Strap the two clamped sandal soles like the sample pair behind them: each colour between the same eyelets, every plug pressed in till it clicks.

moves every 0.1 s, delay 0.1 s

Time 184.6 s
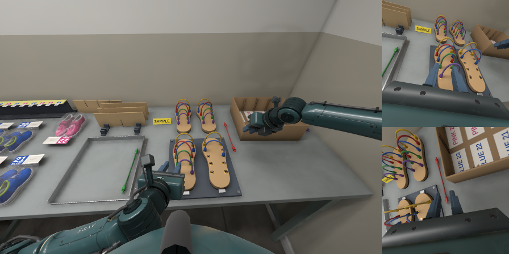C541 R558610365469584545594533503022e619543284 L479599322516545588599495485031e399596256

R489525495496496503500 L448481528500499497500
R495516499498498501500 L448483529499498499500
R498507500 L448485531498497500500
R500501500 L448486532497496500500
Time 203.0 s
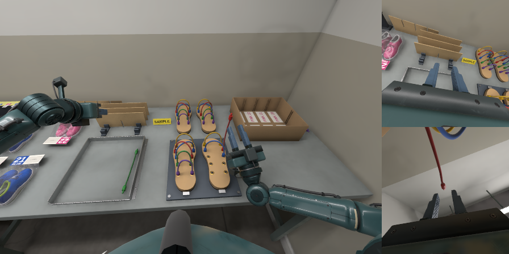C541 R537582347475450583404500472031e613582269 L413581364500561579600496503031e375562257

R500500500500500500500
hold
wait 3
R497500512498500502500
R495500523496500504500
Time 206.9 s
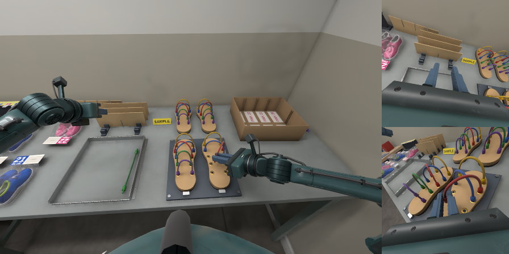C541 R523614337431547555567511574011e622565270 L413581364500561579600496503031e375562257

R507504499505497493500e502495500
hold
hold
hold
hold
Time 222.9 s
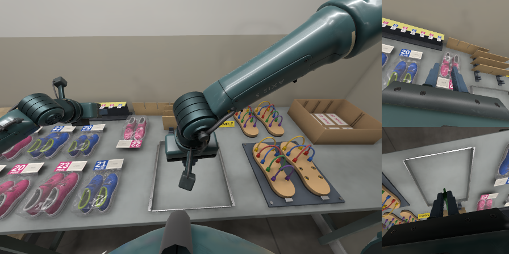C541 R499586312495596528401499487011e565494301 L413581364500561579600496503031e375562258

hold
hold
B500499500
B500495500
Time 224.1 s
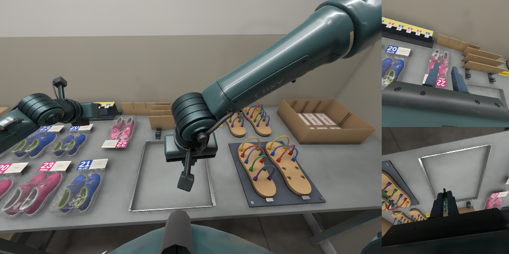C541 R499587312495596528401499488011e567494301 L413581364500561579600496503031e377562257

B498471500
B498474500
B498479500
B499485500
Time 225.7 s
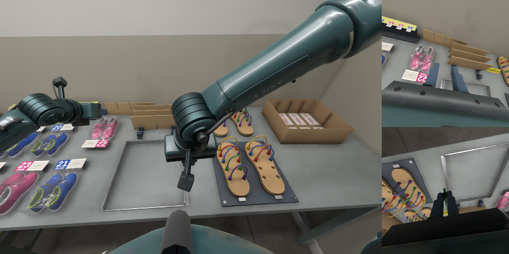C541 R499586312495596528401499488011e565494301 L413581364500561579600496503031e375562258

B499491500
B499491500
B499490500
B499489500
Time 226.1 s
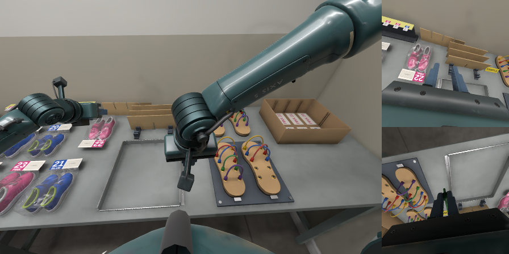C541 R499586312495596528401499488011e565494301 L413581364500561579600496503031e375562258

B499489500
B500490500
B500490500
B499490500
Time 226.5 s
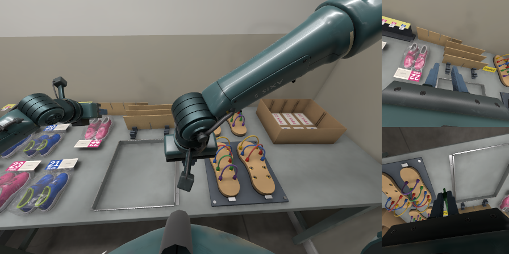C541 R499586312495596528401499488011e565494301 L413581364500561579600496503031e375562258

B499490500
B499490500
B499490500
B499491500
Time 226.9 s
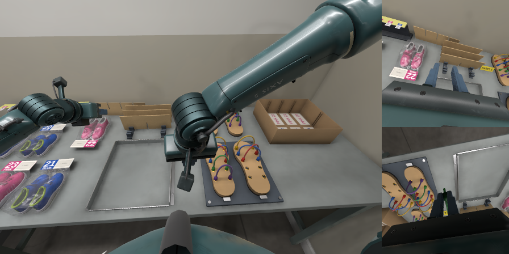C541 R499586312495596528401499488011e565494301 L413581364500561579600496503031e375562257

B499492500
B500493500
B500493500
B500494500
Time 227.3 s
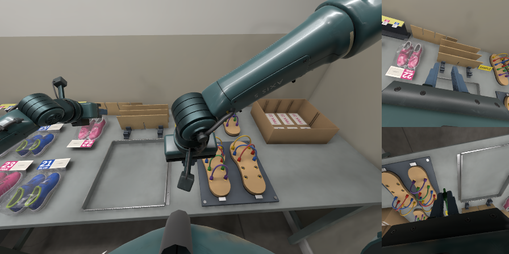C541 R499586312495596528401499488011e565494301 L413581364500561579600496503031e375562258

B499495500
B499496500
B500497501
hold
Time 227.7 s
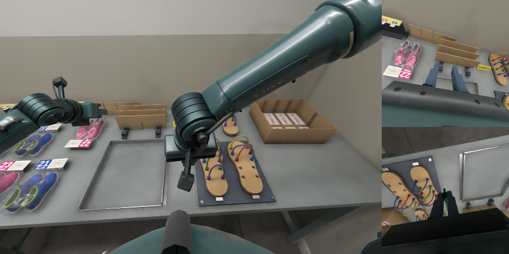C541 R499586312495596528401499488011e565494301 L413581364500561579600496503031e375562258

B500499500
hold
hold
B500499500
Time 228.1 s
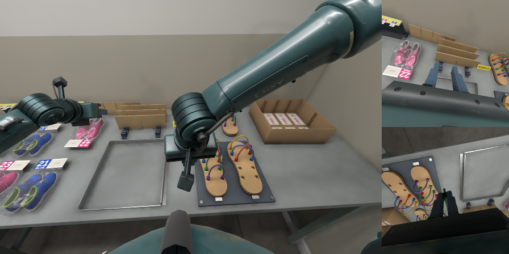C541 R499586312495596528401499488011e565494301 L413581364500561579600496503031e375562258

hold
B500498500
hold
B500498500
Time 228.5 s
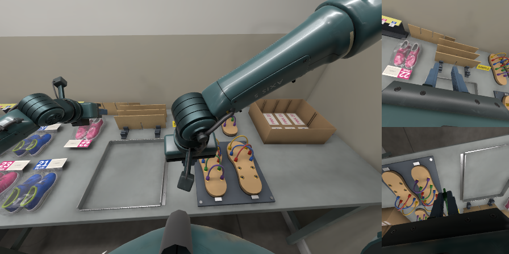C541 R499586312495596528401499488011e565494301 L413581364500561579600496503031e375562257

B500498500
B499497500
B499497500
B500496500
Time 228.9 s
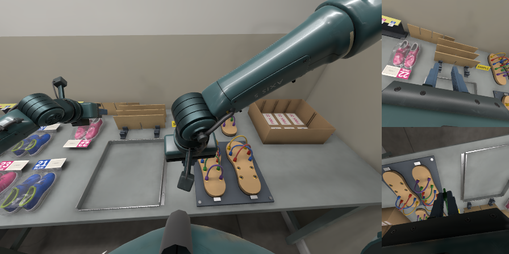C541 R499587312495596528401499488011e565494301 L413581364500561579600496503031e375562257

B500496500
B500496500
B500496500
B500496500
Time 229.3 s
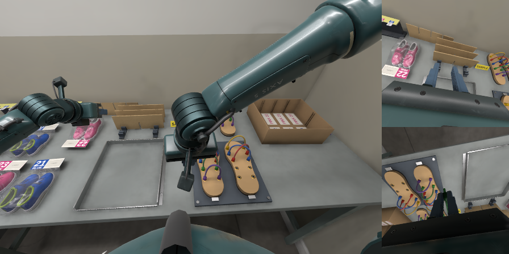C541 R499586312495596528401499488011e565494301 L413581364500561579600496503031e375562257

B499496500
B499495500
B500495500
B500495500
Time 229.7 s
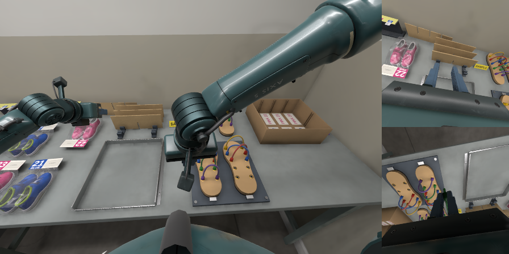C541 R499586312495596528401499488011e565494301 L413581364500561579600496503031e375562258

B499495500
B499495500
B500495500
B500494500
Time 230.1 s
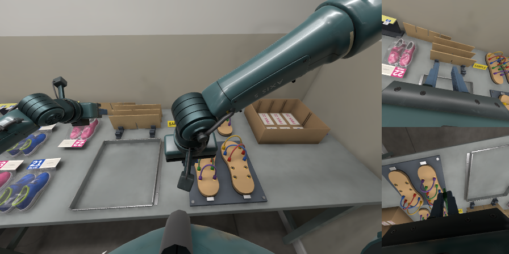C541 R499586312495596528401499488011e565494301 L413581364500561579600496503031e375562258

B500494500
B499495500
B499495500
B500495500
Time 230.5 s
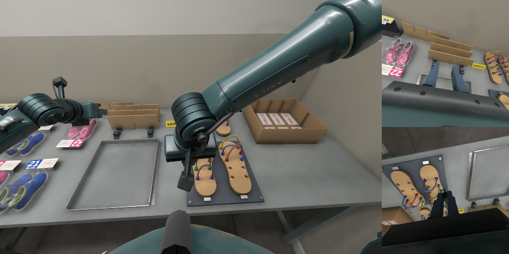C541 R499587312495596528401499488011e564494301 L413581364500561579600496503031e375562257

B500495500
B500495500
B499495500
B499495500
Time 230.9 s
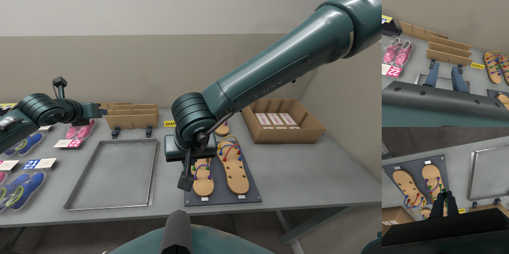C541 R499586312495596528401499488011e565494301 L413581364500561579600496503031e375562257

B500495500
B500496500
B500496500
B499496500
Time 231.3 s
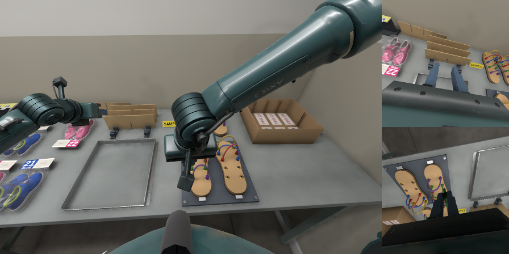C541 R499587312495596528401499488011e565494301 L413581364500561579600496503031e375562257

B499496500
B500497500
B500497500
B500497500
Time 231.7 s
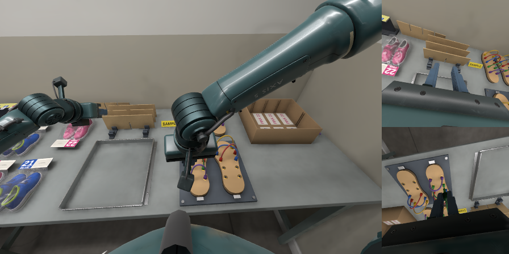C541 R499586312495596528401499488011e565494301 L413581364500561579600496503031e375562257

B500497500
hold
B500498500
hold
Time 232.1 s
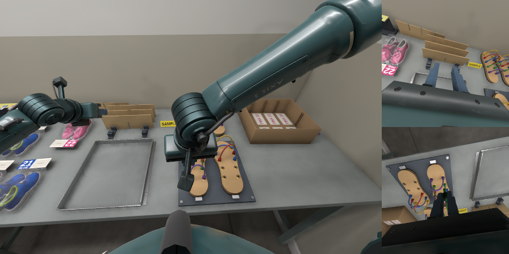C541 R499586312495596528401499488011e565494301 L413581364500561579600496503031e375562257

hold
B500499500
hold
B500499500
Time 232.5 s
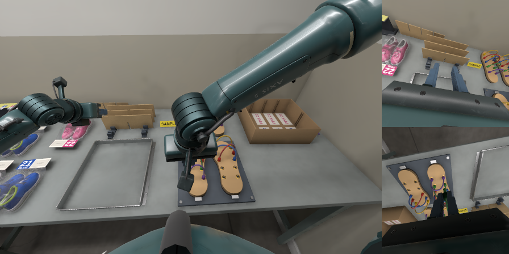C541 R499586312495596528401499488011e565494301 L413581364500561579600496503031e375562257

B499496500
B499491500
B499486500
B499482500
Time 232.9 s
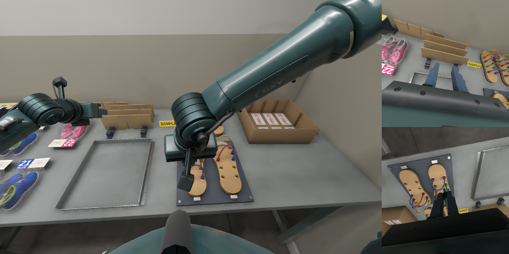C541 R499586312495596528401499488011e566494301 L413581364500561579600496503031e376562258

B498478500
B498474500
B498471500
B497468500
